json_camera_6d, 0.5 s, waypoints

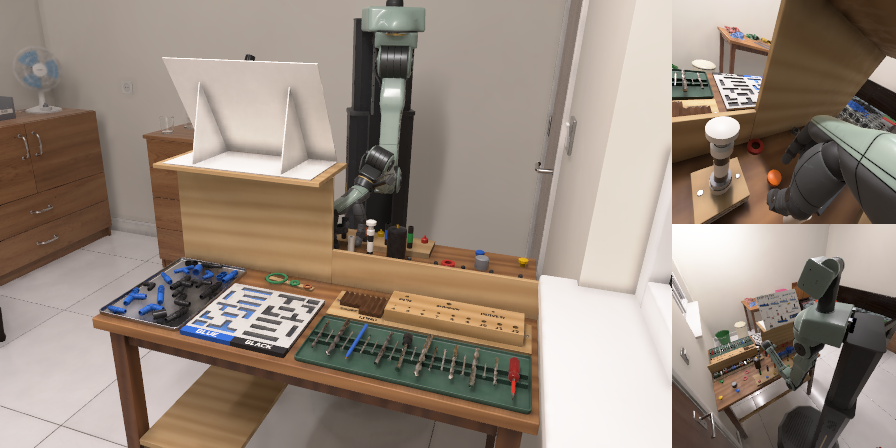R 34 52 1503, 6 99 13, -95 10 -29, 27, tips 19 24 149, 19 89 150, 8 52 89, -13 48 80. Base. Camera 642, 2 -94 -35
{"arm": {"position": [0.034, 0.052, 1.503], "rotation": [0.303, 0.104, -0.947, -0.951, 0.100, -0.293], "gripper": 0.027, "thumb": [0.019, 0.024, 0.149], "index": [0.019, 0.089, 0.150], "middle": [0.008, 0.052, 0.089], "ring": [-0.013, 0.048, 0.080]}, "base": [0.000, 0.000, 0.000]}

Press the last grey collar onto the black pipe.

{"arm": {"position": [-0.104, 0.078, 1.477], "rotation": [-0.137, -0.130, -0.982, -0.986, -0.078, 0.148], "gripper": 0.027, "thumb": [0.019, 0.025, 0.149], "index": [0.020, 0.088, 0.150], "middle": [0.007, 0.052, 0.090], "ring": [-0.013, 0.048, 0.079]}, "base": [0.000, 0.000, 0.001]}
